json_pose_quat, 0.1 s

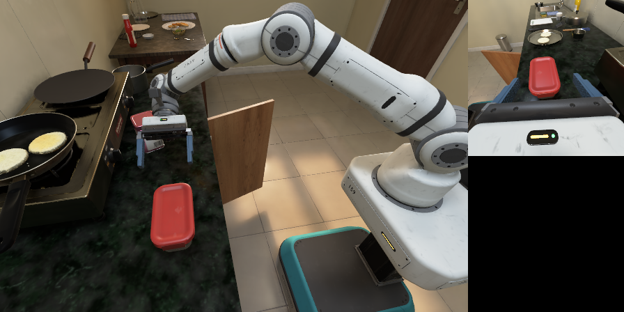R 671 -141 498, 5 91 -40, 100 -5 1, 110. Camera 579 295 910, -14 -71 -69, -98 18 1
{"arm": {"position": [0.671, -0.141, 0.498], "rotation": [0.374, -0.606, -0.577, -0.400], "gripper": 0.110}}

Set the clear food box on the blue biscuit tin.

{"arm": {"position": [0.666, -0.141, 0.495], "rotation": [0.381, -0.598, -0.588, -0.390]}}
